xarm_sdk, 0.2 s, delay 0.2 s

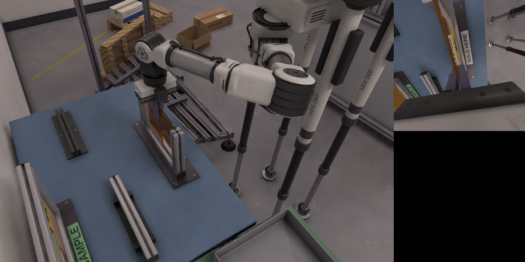R 619 -30 181, 1 0 -100, -100 -1 -1, 5. Base. Camera 867 624 823, -35 -59 -72, -87 50 1
arm.set_servo_cartesian([619.3, -30.4, 180.8, -179.6, 0.1, -89.2])
arm.set_gripper_position(37)
base.move(0.0, 0.0, 0.0)

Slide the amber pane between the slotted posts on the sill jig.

arm.set_servo_cartesian([619.4, -30.3, 180.1, -180.1, -0.3, -89.2])
arm.set_gripper_position(167)
